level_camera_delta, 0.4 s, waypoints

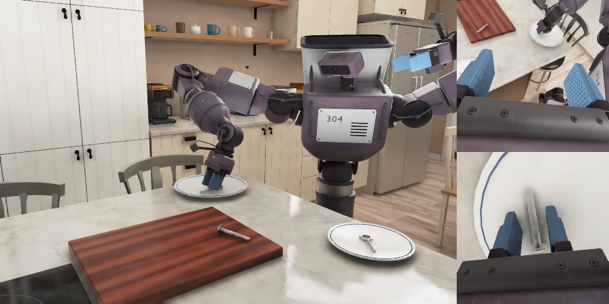R -56 371 1151, -36 91 -21, -48 1 87, 34. L 494 -14 1055, -95 31 1, 1 2 100, 94. Camera 405, 0 22 97, 100 0 0

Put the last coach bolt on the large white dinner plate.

R500491499500500500502 L500500500
